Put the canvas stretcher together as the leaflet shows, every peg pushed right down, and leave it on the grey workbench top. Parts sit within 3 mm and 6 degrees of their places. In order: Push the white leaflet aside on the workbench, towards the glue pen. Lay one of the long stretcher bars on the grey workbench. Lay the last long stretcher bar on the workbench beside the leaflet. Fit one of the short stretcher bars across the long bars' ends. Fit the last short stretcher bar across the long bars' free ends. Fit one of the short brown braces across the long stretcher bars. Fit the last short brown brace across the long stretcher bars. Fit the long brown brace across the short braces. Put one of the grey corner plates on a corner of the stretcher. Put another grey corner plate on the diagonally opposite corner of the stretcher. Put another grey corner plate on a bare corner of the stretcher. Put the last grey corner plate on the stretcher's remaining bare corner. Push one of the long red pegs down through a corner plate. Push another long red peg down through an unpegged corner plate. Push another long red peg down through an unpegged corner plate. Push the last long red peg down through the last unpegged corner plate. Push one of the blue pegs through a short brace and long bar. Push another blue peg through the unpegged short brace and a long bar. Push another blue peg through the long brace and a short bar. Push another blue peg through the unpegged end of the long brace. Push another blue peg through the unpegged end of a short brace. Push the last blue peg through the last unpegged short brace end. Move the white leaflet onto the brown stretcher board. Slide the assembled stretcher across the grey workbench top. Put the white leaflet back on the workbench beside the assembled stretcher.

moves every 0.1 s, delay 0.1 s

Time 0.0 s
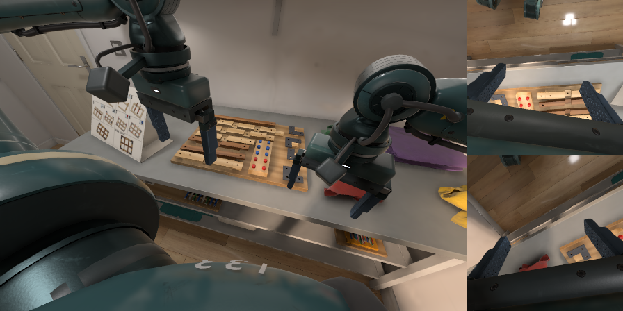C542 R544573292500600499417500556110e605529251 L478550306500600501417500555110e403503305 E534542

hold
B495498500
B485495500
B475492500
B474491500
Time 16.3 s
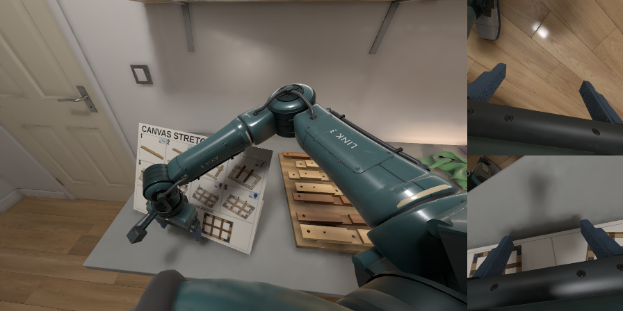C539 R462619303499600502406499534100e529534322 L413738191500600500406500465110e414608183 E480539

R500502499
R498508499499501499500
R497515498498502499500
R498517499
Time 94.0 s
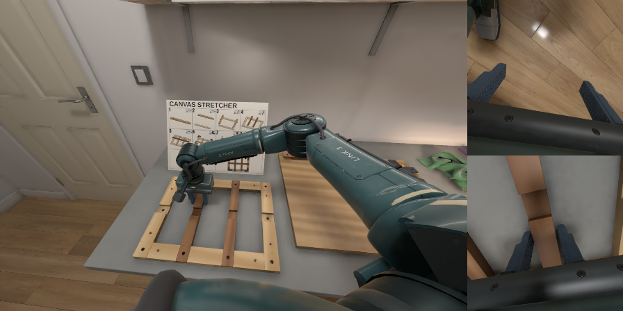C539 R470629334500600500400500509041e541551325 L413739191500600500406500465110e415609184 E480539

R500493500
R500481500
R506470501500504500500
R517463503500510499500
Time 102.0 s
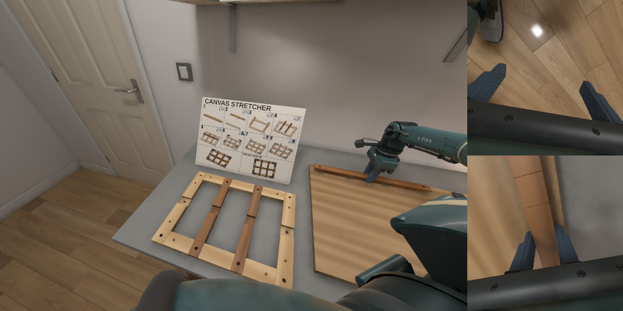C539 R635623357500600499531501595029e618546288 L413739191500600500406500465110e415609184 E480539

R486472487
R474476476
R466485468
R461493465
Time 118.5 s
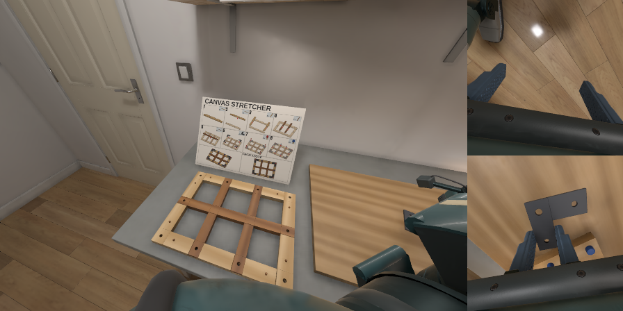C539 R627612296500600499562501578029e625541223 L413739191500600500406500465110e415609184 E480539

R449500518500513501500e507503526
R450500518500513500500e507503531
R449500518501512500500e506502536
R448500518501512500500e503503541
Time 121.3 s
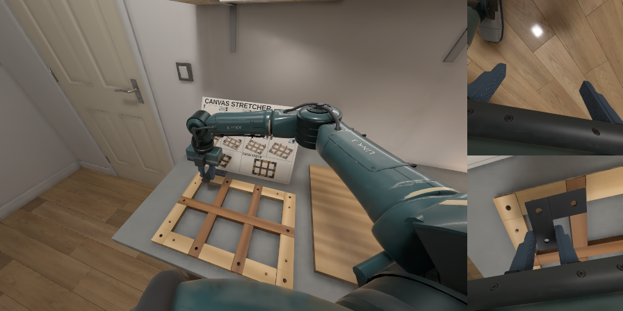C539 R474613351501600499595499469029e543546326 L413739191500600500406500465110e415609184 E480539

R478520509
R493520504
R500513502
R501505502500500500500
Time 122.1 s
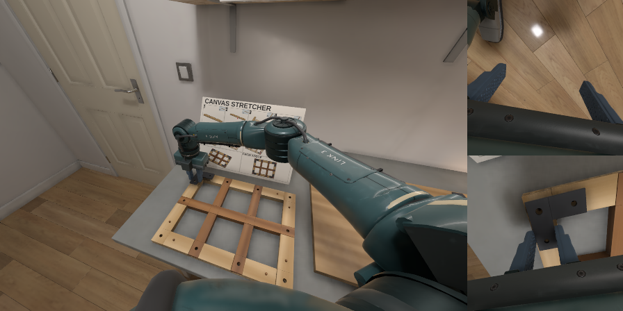C539 R464622356500600499595500470029e529552322 L413739191500600500406500465110e415609184 E480539

R500504500
R500504500
R500504501
R500505500
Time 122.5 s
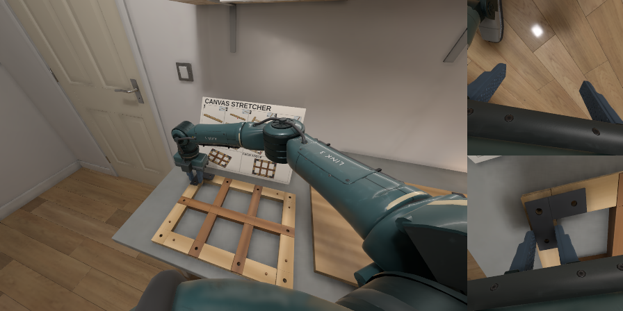C539 R464623356502600501595498469029e528552322 L413739191500600500406500465110e415609184 E480539

hold
hold
hold
R500500500500500500512
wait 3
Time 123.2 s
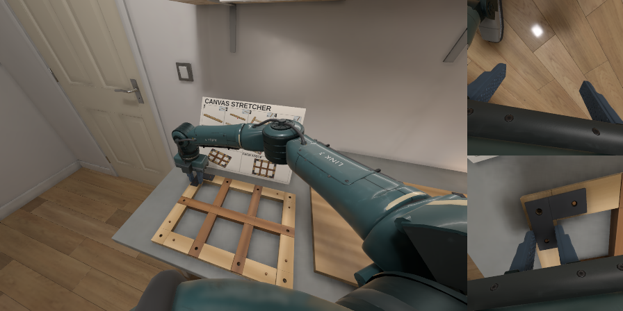C539 R464624356502600501595499470029e528553322 L413739191500600500406500465110e415609184 E480539

hold
hold
hold
hold
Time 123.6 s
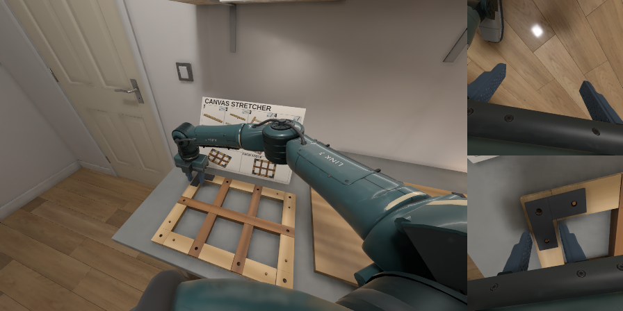C539 R464624356502600501595498470041e528553322 L413739191500600500406500465110e415609184 E480539

R500494500
R500481500
R509472500
R525470498
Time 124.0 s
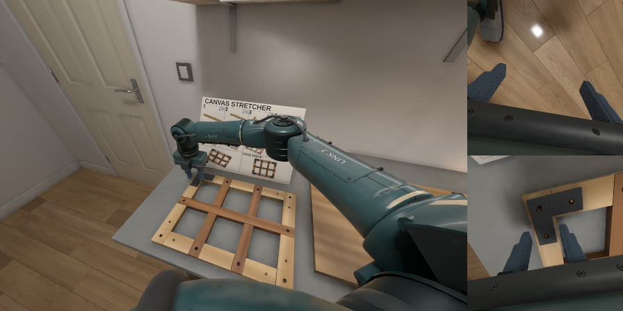C539 R464619355502600501595499470041e529551322 L413739191500600500406500465110e415609184 E480539

R540475497
R548484496
R552494495
R553499494
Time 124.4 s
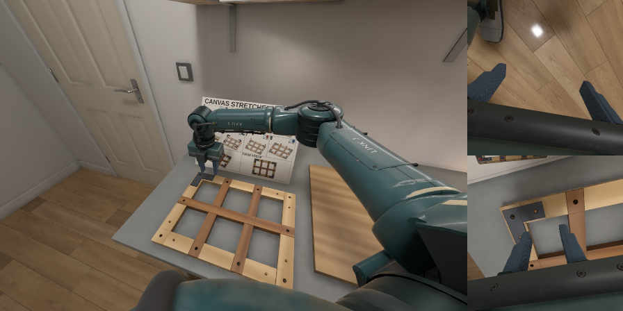C539 R481610354502600502595499470041e546544326 L413739191500600500406500465110e415609184 E480539

R554500494
R553500495
R553501495
R554501495
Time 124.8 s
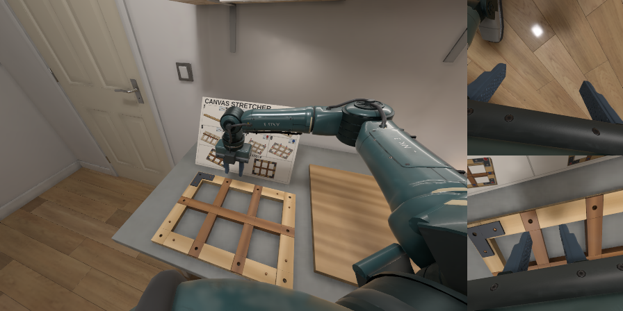C539 R504610351502600502595499470041e569543324 L413739191500600500406500465110e415609184 E480539

R554501495e546495482
R553500495
R553500495
R553500495
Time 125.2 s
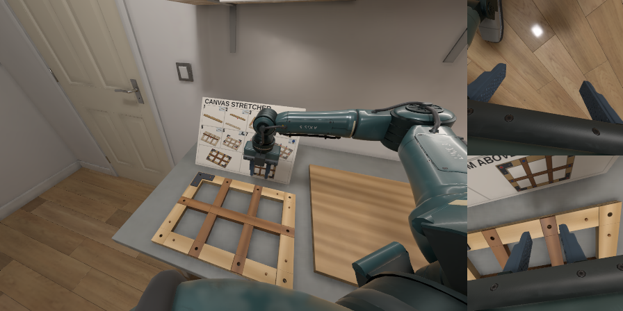C539 R527610349502600501595499470041e590542316 L413739191500600500406500465110e415609184 E480539

R552500494499496500500
R553500494498490501500
R553500495498489501500
R552501497
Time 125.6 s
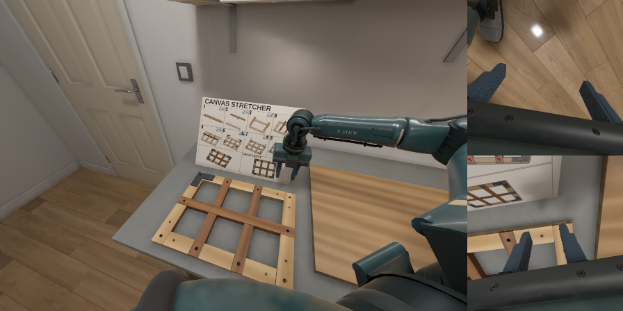C539 R549610346500600500598500478041e607542303 L413739191500600500406500465110e415609184 E480539

R553501499
R553500502
R553500506
R552500509
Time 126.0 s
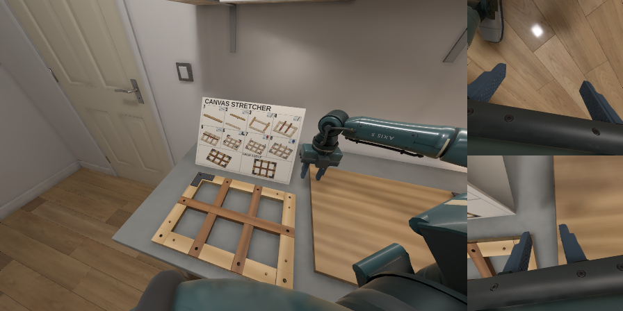C539 R572610346500600499598500481041e617543290 L413739191500600500406500465110e415609184 E480539

R551500512
R550500515
R550500518
R549500519
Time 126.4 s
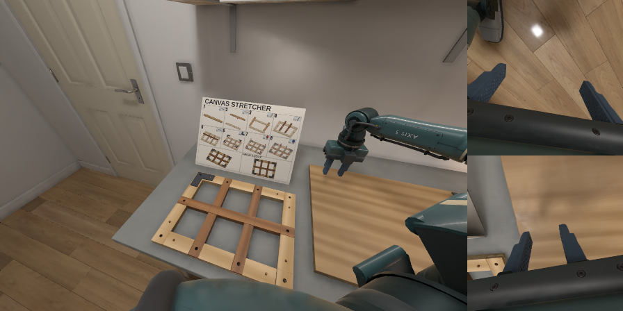C539 R594610352500600499598500481041e621543283 L413739191500600500406500465110e415609184 E480539

R549500519500499500500
R549500520
R547500520500500499500
R542500518e491499517
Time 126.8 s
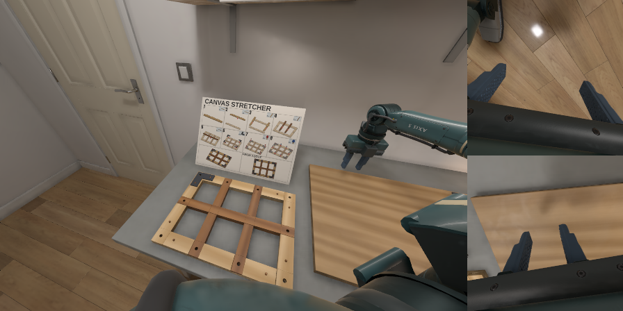C539 R616610360499600499598501482041e620543286 L413739191500600500406500465110e415609184 E480539

R536500515e490499517
R527500512e491499515
R516500507
R507499504
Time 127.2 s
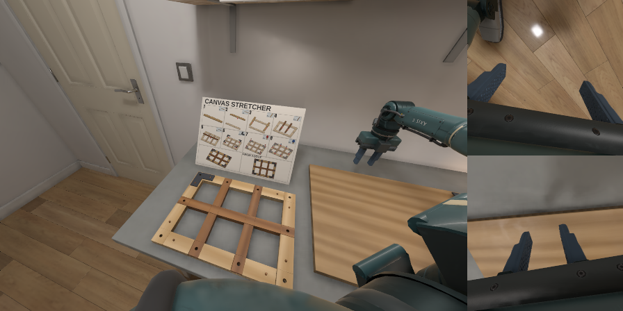C539 R630610366500600499598500482041e615543293 L413739191500600500406500465110e415609184 E480539

hold
hold
hold
B499499499
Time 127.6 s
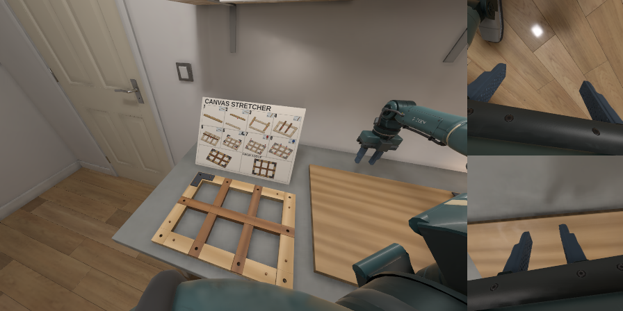C539 R631610366500600499598500482041e614543294 L413739191500600500406500465110e415609184 E480539

B497495498
B493489496
B489483493
B485477491
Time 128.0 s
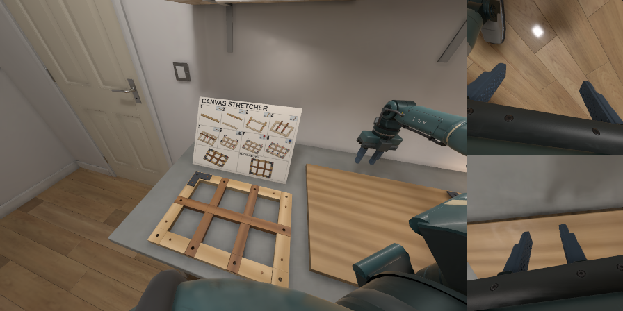C539 R631610366500600499598499482041e614543295 L413739191500600500406500465110e414609184 E480539

B482473489
B479469488
B478467487
B477465486
